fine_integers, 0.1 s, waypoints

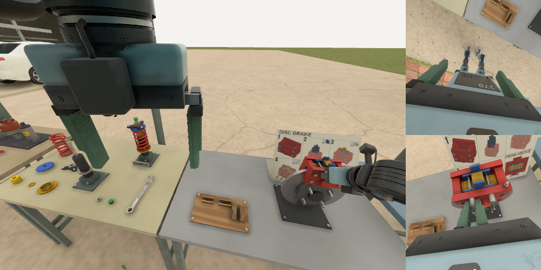R 505 -441 284, 69 -14 -71, -20 -98 0, 11. L 290 72 562, 0 0 -100, 0 -100 0, 110. Base. Camera 150 0 683, 84 0 -54, 0 -100 0
50529,-44148,28368,28249,-2781,11613,1144,28981,7152,56175,31401,17,1,11000,0,0,0

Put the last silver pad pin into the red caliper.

50565,-44228,28384,28164,-2907,11722,2644,29026,7121,56163,31404,16,-6,11000,-1,-8,3
